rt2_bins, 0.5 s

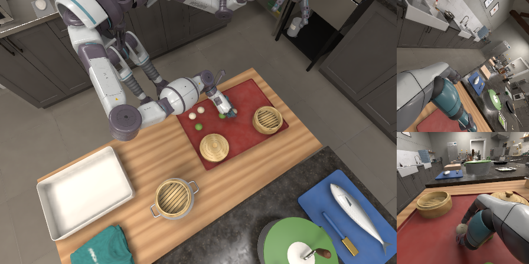R 740 25 26, 40 42 -81, 76 -65 4, 17, tips 22 32 153, 23 84 154, 9 54 86. L 752 321 430, 31 -90 -32, -87 -40 29, 119, tips 21 14 152, 30 -130 154, 6 -130 154. Base. Camera 897 -517 996, -23 31 -92, 81 59 0

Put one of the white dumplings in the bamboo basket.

0 129 123 148 128 128 123 254 127 129 128 128 125 128 128 128 125 128 128 128 128 128 128 0 128 128 128 128 128 128 128 128 128 128 128 128
